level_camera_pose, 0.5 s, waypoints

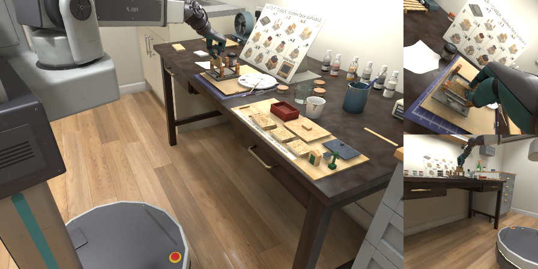R 56 402 1264, 3 100 2, 92 -3 39, 0, tips 16 42 121, 16 60 122, 7 32 71, -8 28 64, -17 31 56. Base. Camera 1267, -1 54 84, 100 2 0
R514601566503600502592497539000t500500500i500500500m500500500r500500500l500500500 B500500500

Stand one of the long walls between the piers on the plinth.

R514606566503600502592497539000t502516492i502484495r500500499l501500501
